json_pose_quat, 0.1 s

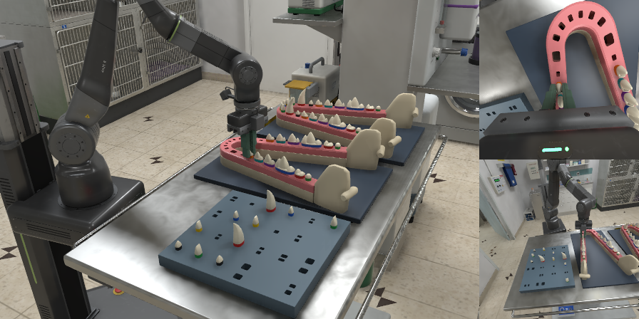R 490 175 942, 0 0 -100, 37 93 0, 12. Base. Camera 907 -880 1494, -35 82 -45, 93 37 -5
{"arm": {"position": [0.490, 0.175, 0.942], "rotation": [0.001, 0.191, 0.982, -0.001], "gripper": 0.012}, "base": [0.000, 0.000, 0.000]}

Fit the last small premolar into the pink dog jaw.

{"arm": {"position": [0.490, 0.175, 0.938], "rotation": [0.000, 0.191, 0.982, -0.002], "gripper": 0.000}}
